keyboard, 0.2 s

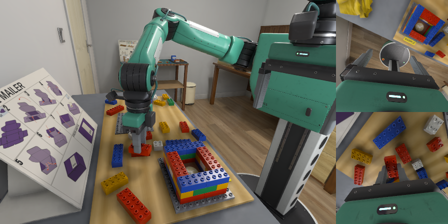R -77 311 424, -1 100 0, 24 1 97, 30. L 231 129 288, 0 100 0, -51 0 86, 110. Base. Camera 389, 1 42 91, 100 -3 0

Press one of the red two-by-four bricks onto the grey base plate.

R> a6 r2 w45 q5 x30
